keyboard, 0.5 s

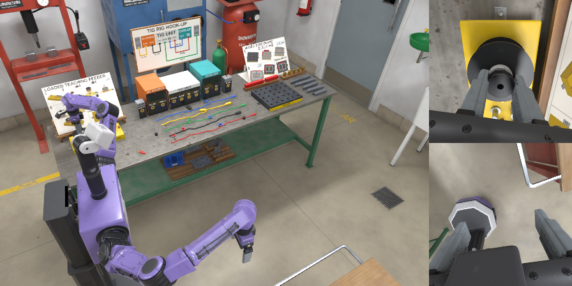R 102 1075 647, 0 100 0, 34 0 -94, 94. L -823 1224 1539, 0 100 0, -32 0 95, 34. Base. Camera 2197, 0 65 76, 100 0 0

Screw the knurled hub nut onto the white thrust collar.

L> e37 x10
